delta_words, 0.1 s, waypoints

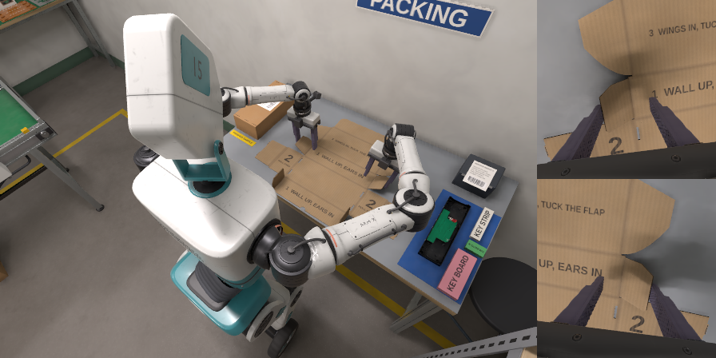R 321 934 639, -8 99 7, 77 10 -63, 76. L 68 937 849, 8 99 -7, 77 -11 -63, 76. Base. Camera 976, -8 81 58, 99 10 0

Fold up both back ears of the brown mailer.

R left 26 up 20 away 21 tipaway 0 close 1 L right 28 up 21 near 24 tipnear 3 tipright 3 close 1 B500500500
